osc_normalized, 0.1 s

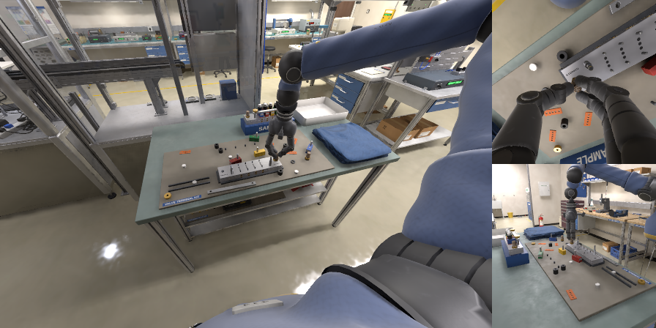R 638 -360 88, 0 0 -100, 61 79 0, 1, tips 0 -12 176, 15 11 178, -15 14 177. Base. Head -19 44. Camera 133 -33 586, 68 -23 -70, -33 -95 0

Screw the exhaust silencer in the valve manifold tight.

[-0.004, 0.008, 0.000, -0.001, 0.001, -0.280, 1.00, 0.000, 0.000, 0.000, 0.000, 0.000, 0.000, 0.000, 0.000, 0.000, 0.000, 0.000, 0.000, 0.000, 0.000]
